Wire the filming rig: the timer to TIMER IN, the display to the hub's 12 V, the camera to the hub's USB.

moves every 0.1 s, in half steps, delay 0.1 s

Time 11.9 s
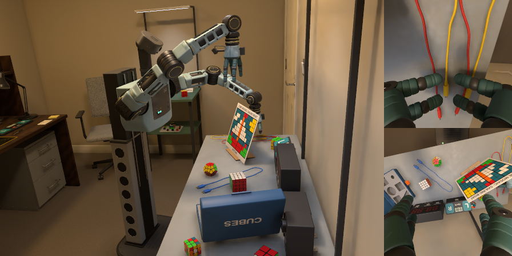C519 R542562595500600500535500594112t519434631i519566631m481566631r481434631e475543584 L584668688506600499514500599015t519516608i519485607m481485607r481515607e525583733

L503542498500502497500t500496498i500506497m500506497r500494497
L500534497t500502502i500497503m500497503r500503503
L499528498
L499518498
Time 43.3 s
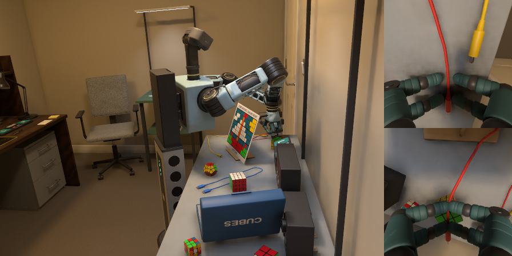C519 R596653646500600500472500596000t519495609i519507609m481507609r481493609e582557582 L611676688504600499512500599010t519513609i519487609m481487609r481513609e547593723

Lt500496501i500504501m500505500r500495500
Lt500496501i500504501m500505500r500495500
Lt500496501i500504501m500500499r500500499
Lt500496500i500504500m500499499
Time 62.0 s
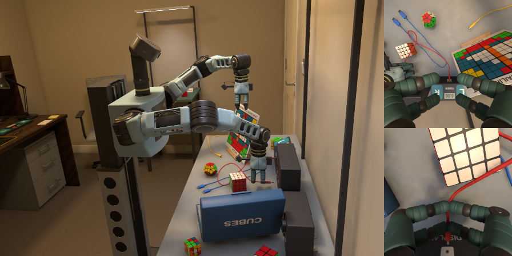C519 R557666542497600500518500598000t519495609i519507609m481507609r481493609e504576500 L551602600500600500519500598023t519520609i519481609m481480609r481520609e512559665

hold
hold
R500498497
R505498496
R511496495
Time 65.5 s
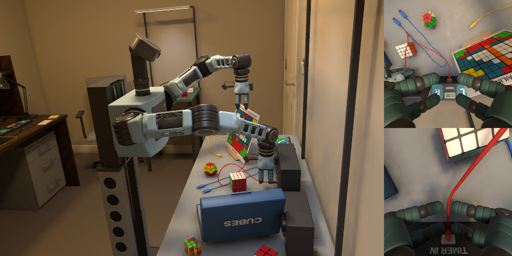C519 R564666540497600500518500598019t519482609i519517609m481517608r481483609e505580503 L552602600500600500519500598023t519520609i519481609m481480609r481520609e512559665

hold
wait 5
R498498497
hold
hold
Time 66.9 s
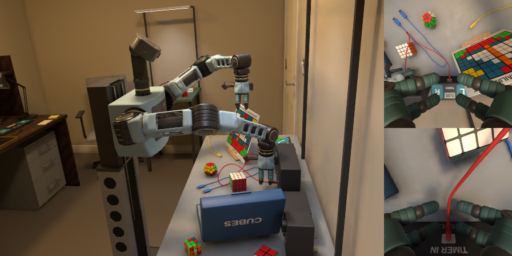C519 R565664540497600501518500598023t519480609i519519609m481519609r481480609e505578503 L552601600500600500519500598023t519520609i519481609m481480609r481520609e511557665

R496440498e501450502 L496440498e502448496
R496436498e501448502 L496436498e502446496
R498442497e501452502 L497444500e502448496
R497450500e501456504 L497450500e503450498
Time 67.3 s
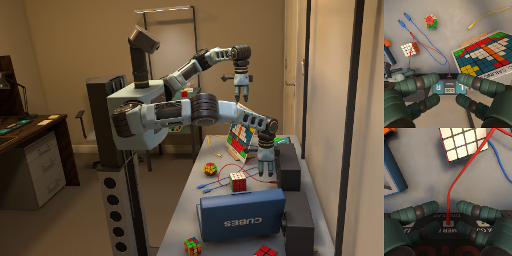C519 R564654540497600500518500598023t519480609i519519609m481519609r481480609e505569503 L551591600500600500519500598023t519520609i519481609m481480609r481520609e511548664

R497450500e501454504 L499450498e503450498
R497454500e502456506 L499454498e502450499
R496466498e502466506 L497466500e503458500
L496482498
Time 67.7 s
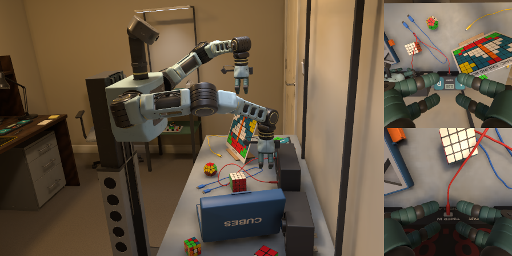C519 R564646540497600500518500598023t519480609i519519609m481519609r481480609e505561503 L552583600500600500519500598023t519520609i519481609m481480609r481520609e511539664

hold
R499498498
hold
hold
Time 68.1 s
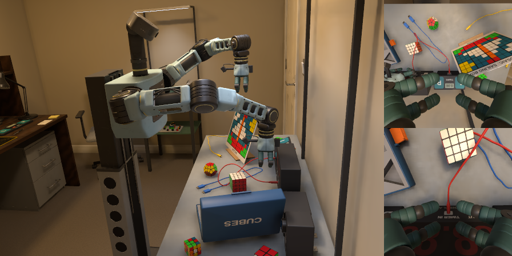C519 R565646540497600500518500598023t519480609i519519609m481519609r481480609e505560503 L552583600500600500519500598023t519520609i519481609m481480609r481520609e511538665

hold
R490498490500492500500t500505500i500495500m500495500r500505500
R481500477500480500500e495504469 L497498500
R466502456500460500500t500505500i500495500m500495500r500505500e487500441
R452506436500442500500t500505500i500495500m500495500r500505500e478494422
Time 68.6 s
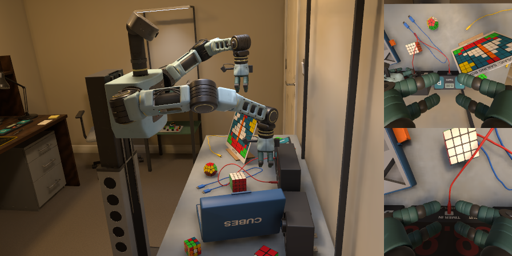C519 R563646538497600500511500599015t519484609i519516609m481516609r481484609e504560498 L552583600500600500519500598023t519520609i519481609m481480609r481520609e511538665

R441506422502426499500t500505500i500495500m500495500r500505500e470482413
R435508414502418499500t500505500i500495500m500495500r500505500e463482411
R431508412500414500500t500505500i500495500m500495500r500505500e458490412
R430510410500414500500t500505500i500495500m500495500r500505500e448508404
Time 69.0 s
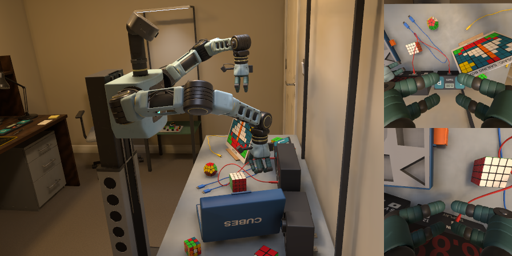C519 R554647525498600500469500595004t519490609i519511609m481510609r481489609e498556483 L552582600500600500519500598023t519520609i519481609m481480609r481520609e511538665

R430510410500414500500t500505500i500495500m500495500r500505500
R430510410500414500500t500501500i500499500m500499500r500501500e436520411
R432508409500414500500t500502498i500496497m500496497r500504497e430522417
R433510410500414500500t500502498i500496497m500497498r500503498e424522422
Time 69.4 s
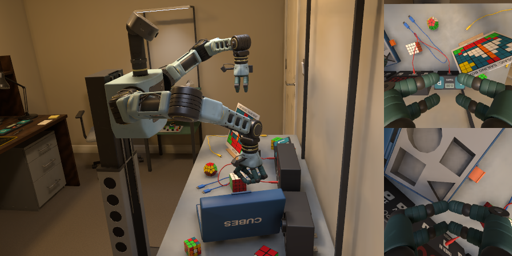C519 R542649509499600499426500567000t519494609i519507610m481507609r481493609e487559466 L552582600500600500519500598023t519520609i519481609m481480609r481520609e511538665

R433510410500414500500t500502499e418528428
R432510413500414500500e413528434
R438516421500422500500e425520451
R448520434501434502500e436520462
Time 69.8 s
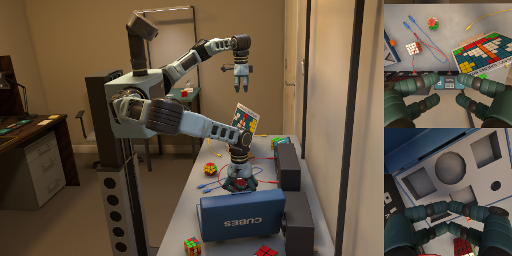C519 R531651493500600500402500522000t519494609i519507609m481506609r481493609e472563454 L551582600500600500519500598023t519520609i519481609m481480609r481520609e511538665

R464524454501454502500i500498499m500498499e459524478
R478522474500474500500t500501499e476522488
R489516488498488501500e492514496
R495506496i500498498
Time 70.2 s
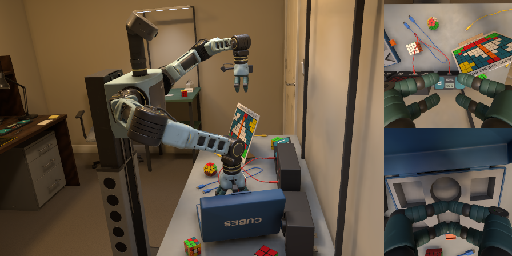C519 R525655486500600501400500497000t519494609i519507609m481506609r481493609e466565451 L551582600500600500519500598023t519520609i519481609m481480609r481520609e511538665

hold
Rr500502498
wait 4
R500500503m500499499
Rr500501499
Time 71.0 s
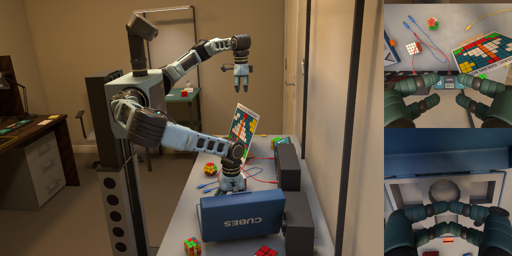C519 R525656485499600500400499495000t519494609i519507609m481506609r481493609e466566451 L551582600500600500519500598023t519520609i519481609m481480609r481520609e511538664

Rt500500499
R498498501
Ri500499499
R498498501i500499499
Rr500502499
R499506498
R501522494500498500500
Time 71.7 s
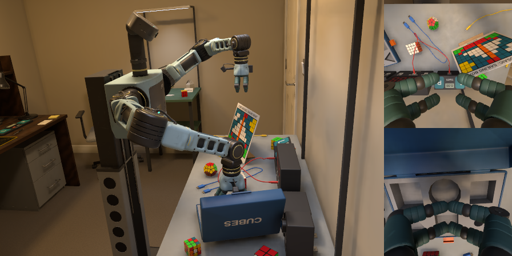C519 R525656486499600500400499495000t519493608i519507609m481506609r481493609e466566451 L551582600500600500519500598023t519520609i519481609m481480609r481520609e511538664

R503540488500496500500t500501500i500498499
R505556484
R505558486499496498500
R503552490m500498499
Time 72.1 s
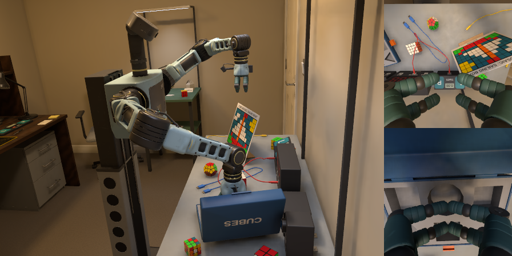C519 R526662484499600500400499494000t519493609i519507609m481507609r481493609e468568452 L551582600500600500519500598023t519520609i519481609m481480609r481520609e511538664

R501540494
R499530498
R500518503
R498510511
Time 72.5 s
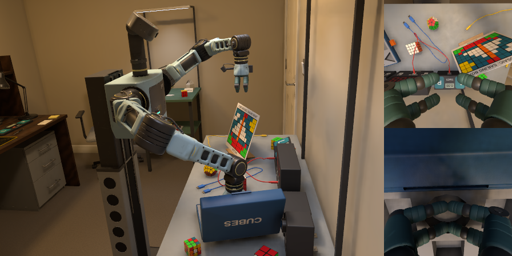C519 R526670482499600500400499492000t519493609i519507609m481506609r481493609e471572453 L551582600500600500519500598023t519520609i519481609m481480609r481520609e511538664

R501502522
R502500533
R502500543
R502500548
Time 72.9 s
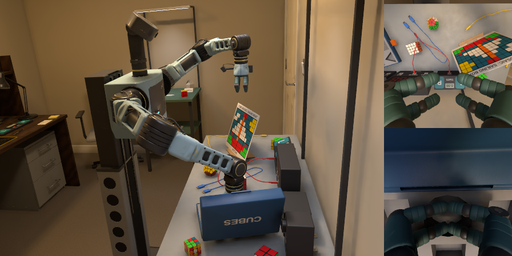C519 R527671485500600500400500492000t519493609i519507609m481506609r481493609e472572454 L551582600500600500519500598023t519520609i519481609m481480609r481520609e511538664

R496500550500502500500m500499499
R486500545500504500500e518498512
R471500538500506500500
R458500530500508500500t500502499r500501499
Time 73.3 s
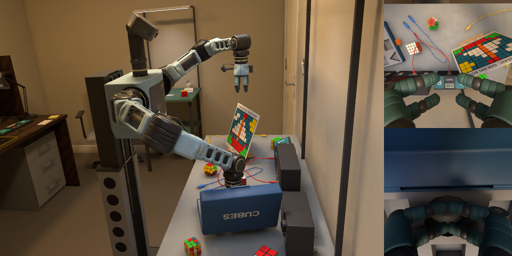C519 R527671493500600500400500493000t519493609i519507609m481506608r481493609e475573456 L552582600500600500519500598023t519520609i519481609m481480609r481520609e511538664

R449500522500510500500
R443500517500512500500e471510484
R441500511500512500500t500501499e464514481
R439500507500512500500
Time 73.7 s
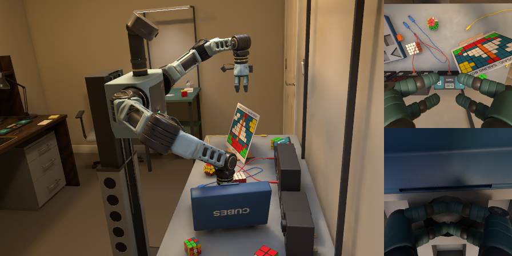C519 R519671497500600500400500499000t519494609i519506609m481506608r481493609e473572454 L552582600500600500519500598023t519520609i519481609m481480609r481520609e511538665

R438500503500512500500
R438500503500512500500i500499499
R439502505500512500500
R439502505500512500500
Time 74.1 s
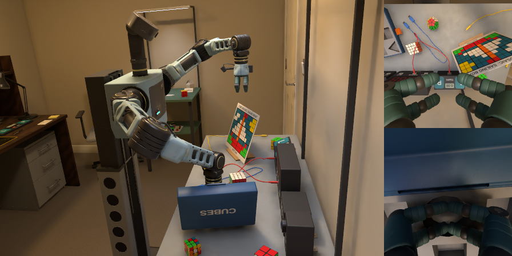C519 R508671498500600500400500507000t519494608i519506608m481506608r481493609e464574450 L551582600500600500519500598023t519520609i519481609m481480609r481520609e511538665

R441502503500512500500t500501500e458512486
R441502503500512500500e453516487
R442502502500510500500e456510487
R444500501500510500500t500500499
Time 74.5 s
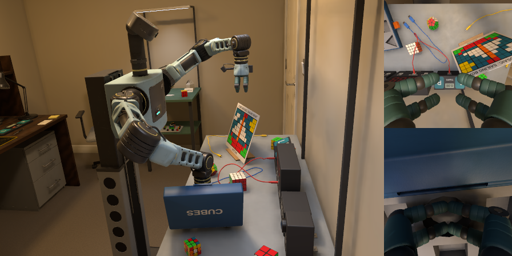C519 R498671499500600500401500514000t519493609i519506608m481506608r481493609e457576448 L552582600500600500519500598023t519520609i519481609m481480609r481520609e511538664

R450502502500510500500
R460502502
R472502503i500500499
R486500501500502500500
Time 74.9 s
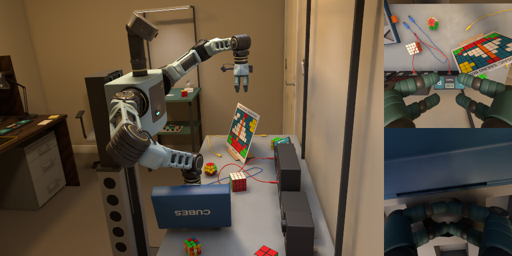C519 R491671499500600500402500518000t519493608i519506608m481506608r481493609e452576447 L551582600500600500519500598023t519520609i519481609m481480609r481520609e511538664

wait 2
Ri500499500
Rt500501500
hold
Rr500502499
R496502501500504500500
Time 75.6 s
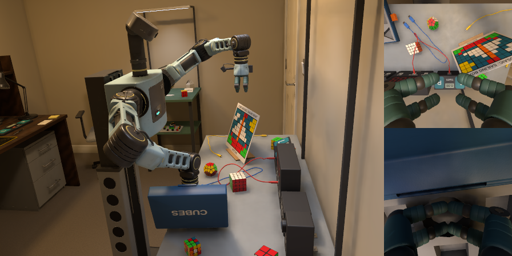C519 R489671499500600500402500519000t519493608i519507608m481506608r481493609e451576447 L551582600500600500519500598023t519520609i519481609m481480609r481520609e511538664

R490502503500510500500
R482502503502514499500
R478500504502516499500
R481496504500514500500
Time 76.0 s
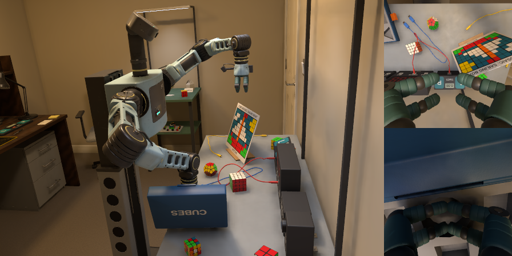C519 R488671499500600500403500525000t519493608i519506607m481506608r481493609e449576446 L552582600500600500519500598023t519520609i519481609m481480609r481520609e511538664

R485490503
R497474502
R508454504
R528440512
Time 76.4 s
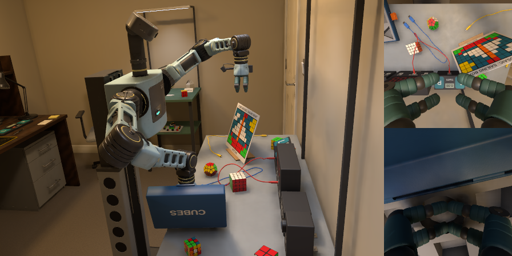C519 R487667500499600500404499529000t519493608i519506608m481506608r481493609e447575446 L551582600500600500519500598023t519520609i519481609m481480609r481520609e511538664

R551436523
R569438531500506500500t500499500i500501500m500500499r500500499
R582440535500514500500t500494500i500506500m500506500r500495500e579478517
R582436532499532498500t500488501i500512501m500512501r500489501e573478519
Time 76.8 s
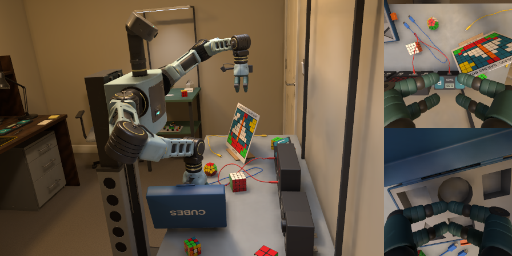C519 R496657503499600500405499531000t519492608i519507608m481507608r481493608e452574446 L551582600500600500519500598023t519520609i519481609m481480609r481520609e511538664

R578424523499552498500t500488501i500513501m500513501r500487501e555476515
R568414512502570499500i500509501e541474515
R565408505502580499500m500505500r500495500
R564406503502586499500m500501500
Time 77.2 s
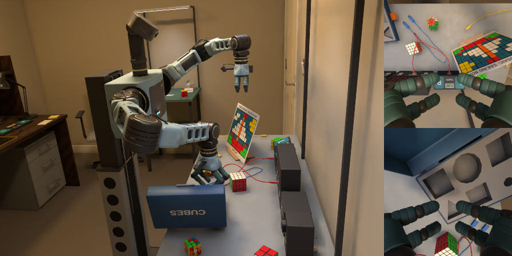C519 R510642507500600500423500564024t519480609i519520609m481520609r481480609e464568450 L551582600500600500519500598023t519520609i519481609m481480609r481520609e511538664

R564406503500586500500
R564406503500588500500t500501500
R564406503500588500500i500499500
R563406502500586500500
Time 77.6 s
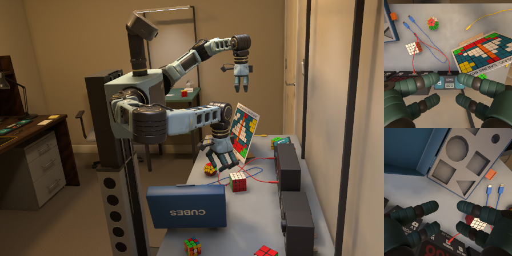C519 R522626507500600500466500594024t519480609i519520609m481520609r481480609e469563452 L552582600500600500519500598023t519520609i519481609m481480609r481520609e511538664

R563408502499584498500e539460526
R553418501499574498500
R541436502499560498500
R526458501500540500500
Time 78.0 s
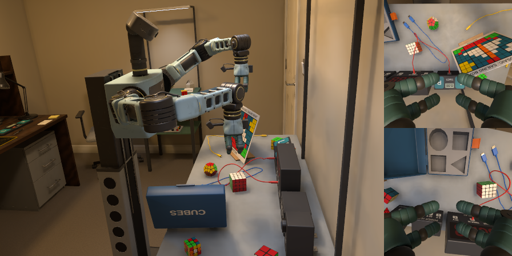C519 R532612508500600500510500599022t519481609i519519609m481520609r481480609e475557456 L552582600500600500519500598023t519520609i519481609m481480609r481520609e511538664

R513478501
hold
hold
hold
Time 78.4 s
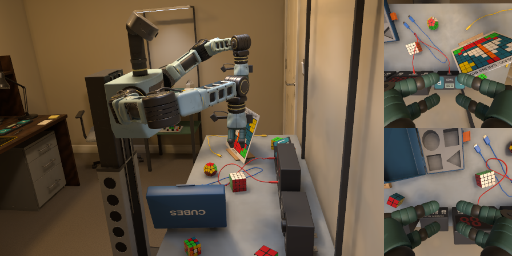C519 R534609508500600500519500598022t519481609i519519609m481520609r481480609e476556457 L551582600500600500519500598023t519520609i519481609m481480609r481520609e511538665

hold
hold
R497500500
hold
R497500500
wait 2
B499501499
B497505497
B494511493
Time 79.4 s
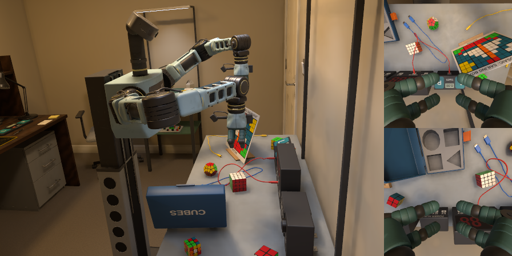C519 R533609508500600500519500598022t519481609i519519609m481520609r481480609e476556457 L552582600500600500519500598023t519520609i519481609m481480609r481520609e511538665

B490518489
B486524486
B483529483
B481534480
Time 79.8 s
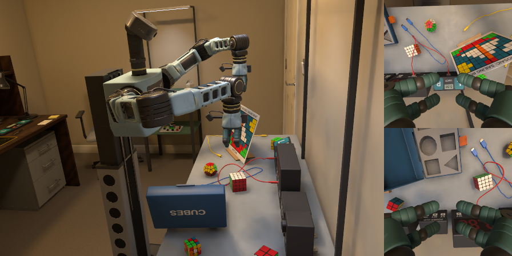C519 R529610512500600500522500598022t519481609i519519609m481520609r481480609e469556464 L550582604500600500522500597023t519520609i519481609m481480609r481520609e511538670

B479539477
B476543474
B473547472
B471551469
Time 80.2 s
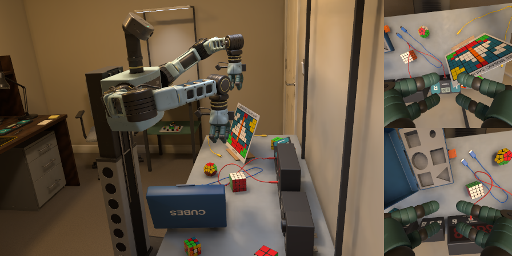C519 R517610525500600500530500595022t519481609i519519609m481520609r481480609e452556485 L545582615500600500530500595023t519520609i519481609m481480609r481520609e512538686

B470555467
B469558466
B468560465
B467561463
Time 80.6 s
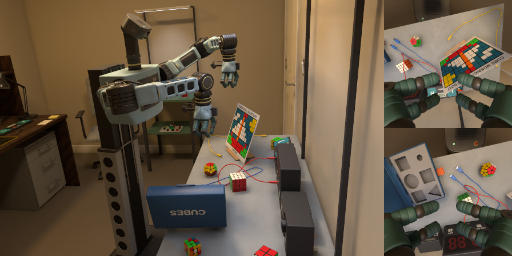C519 R505609541500600500538500593022t519481609i519519609m481520609r481480609e438556504 L541582628500600500538500592023t519520609i519481609m481480609r481520609e514538700

B466563462
B465563463
B465563463
B466562463
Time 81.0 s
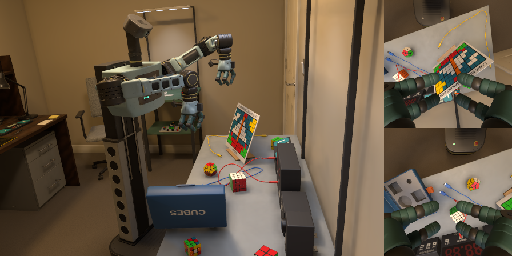C519 R492609563500600500548500588022t519481609i519519609m481520609r481480609e422556533 L538582646500600500549500587023t519520609i519481609m481480609r481520609e519538720

B467561463
B468560465
B469557466
B470554468
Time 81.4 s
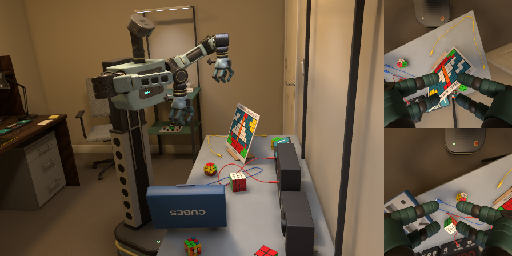C519 R481609589500600500559500581022t519481609i519519609m481520609r481480609e406556572 L536582665500600500559500581023t519520609i519481609m481480609r481520609e528538742

B472551470
B474547472
B476542474
B479537477
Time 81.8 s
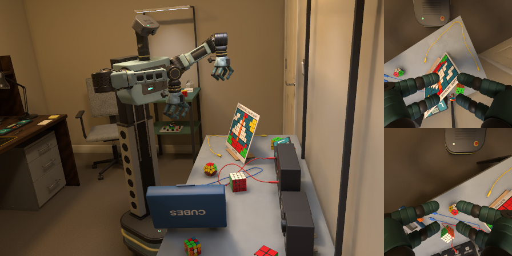C519 R475609609500600500566500575022t519481609i519519609m481520609r481480609e399556597 L537582680500600500566500575023t519520609i519481609m481480609r481520609e535538756

B482533481
B485527484
B487522487
B491516490
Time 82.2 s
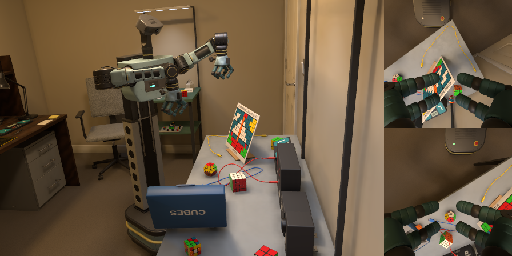C519 R472609621500600500570500571022t519481609i519519609m481520609r481480609e396556612 L538582688500600500570500571023t519520609i519481609m481480609r481520609e540538764

B494510494
hold
hold
hold
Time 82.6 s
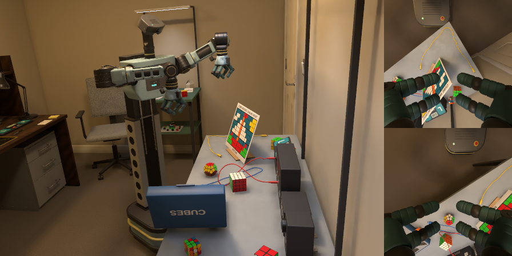C519 R471609624500600500571500570022t519481609i519519609m481520609r481480609e395556615 L538582691500600500571500570023t519520609i519481609m481480609r481520609e541538766

hold
hold
hold
R510508507 L511508505500498500500
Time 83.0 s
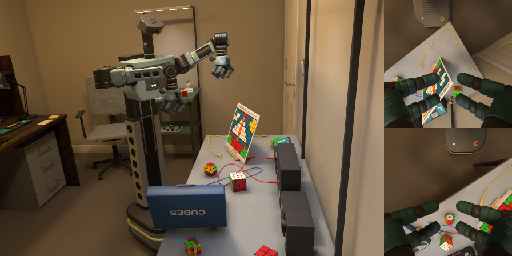C519 R471609624500600500571500570022t519481609i519519609m481520609r481480609e395556615 L538582690500600500571500570023t519520609i519481609m481480609r481520609e541538766

R523522511499504498500 L526522506500494500500
R546542519499506498500 L553542511499488498500
R567558528498508497500 L574560518499482498500
R583570536498510497500 L591572523498480497500
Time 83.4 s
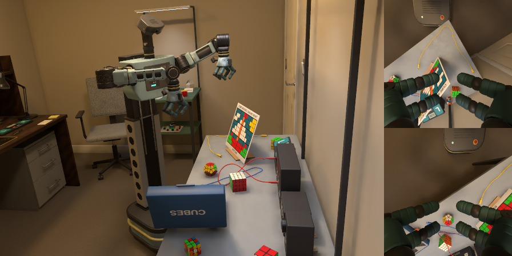C519 R474613625500600500572500569022t519481609i519519609m481520609r481480609e399557615 L542586691500600500569500572023t519520609i519481609m481480609r481520609e542540767

R594578541496512498500 L599580525498478497500
R596582541495512496500 L604582524498476497500
R595584542496512495500 L605584525498476497500
R595582542495512494500 L605584525498476497500
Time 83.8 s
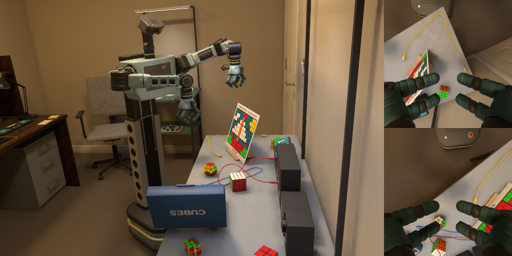C519 R490626631500600498576501564022t519481609i519519609m481520609r481480609e415562617 L559599694501600499559500580023t519520609i519481609m481480609r481520609e544546770

R596584541495512494500 L604586524496476495500
R596584541496512495500 L598588523498476494500
R593584539496512495500 L591592520498476494500
R579584534496510495500 L569600514498476494500e507534475
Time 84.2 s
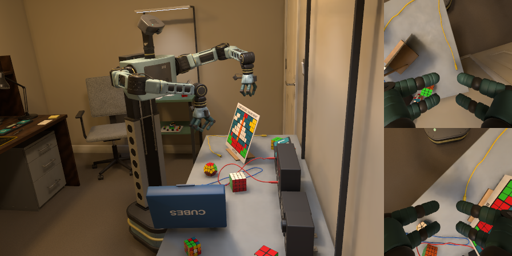C519 R509642639502600496581501558022t519481609i519519609m481520609r481480609e436571628 L579616699503600498546500589023t519520609i519481609m481480609r481520609e547555769

R562584527496508495500 L546612509498476494500e506534474
R537582517 L521622505498476494500
R519576509 L507628503499476496500
R505560504 L498628501498480497500
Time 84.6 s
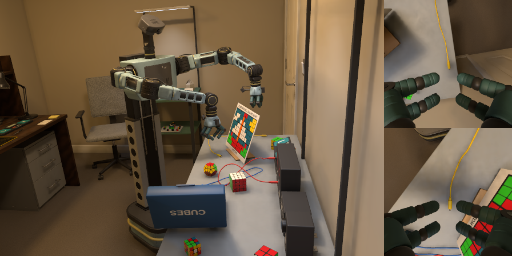C519 R519655643502600494584501555022t519481609i519519609m481520609r481480609e444578636 L587633700505600498534500594023t519520609i519481609m481480609r481520609e547559766

R500544500 L497620500498482497500
R498524501 L496608498
L494592499
L494568499499498498500
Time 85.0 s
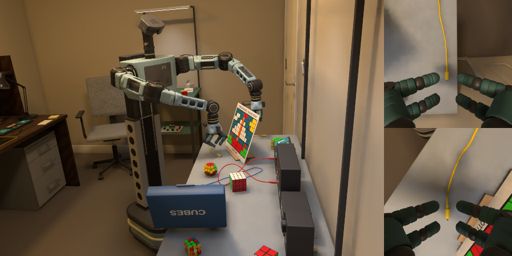C519 R520664644503600494584500554022t519481609i519519609m481520609r481480609e446583639 L588656701506600499523500597023t519520609i519481609m481480609r481520609e548570761

R497498500 L496546501
L497524500
hold
hold
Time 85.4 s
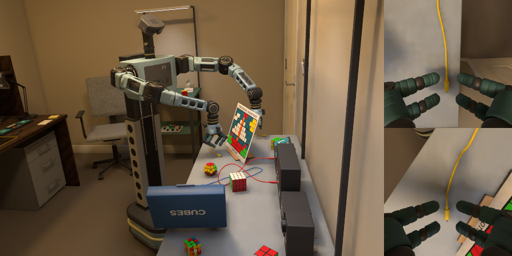C519 R520664644504600494584500554022t519481609i519519609m481520609r481480609e446583639 L587664701506600498523500597023t519520609i519481609m481480609r481520609e547573759

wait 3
L496496501
R494498499
hold
hold
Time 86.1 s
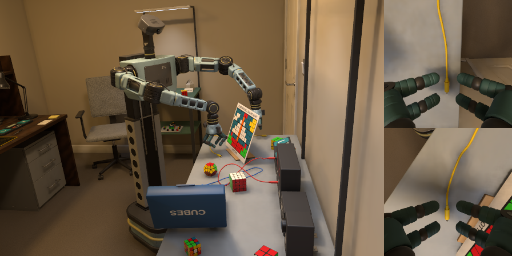C519 R520664644504600494584500554022t519481609i519519609m481520609r481480609e446583639 L587664700507600498523500597023t519520609i519481609m481480609r481520609e547573759

R497498500
L497498500
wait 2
R497510500 L497508500
R497522500 L498520501
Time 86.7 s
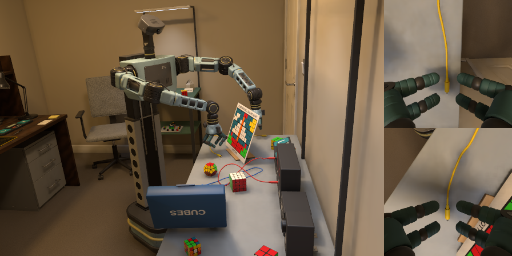C519 R520664643504600494584500554022t519481609i519519609m481520609r481480609e446583639 L587664700507600498523500597023t519520609i519481609m481480609r481520609e547573759

R497538500 L500538500
R497550500500502500500 L500548500500502500500
R496548498 L499548498
R497542500 L500540500
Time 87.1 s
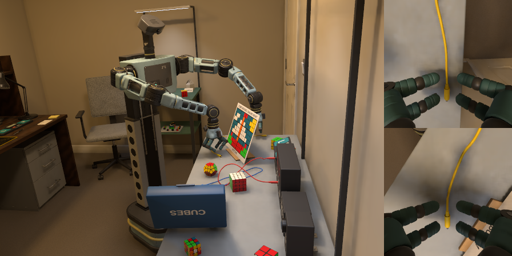C519 R520672643503600494584500554022t519481609i519519609m481520609r481480609e447588642 L588672700506600498524500597023t519520609i519481609m481480609r481520609e546578756

R496528498499500498500 L497528500
R496520501 L497518500
L496510501
hold
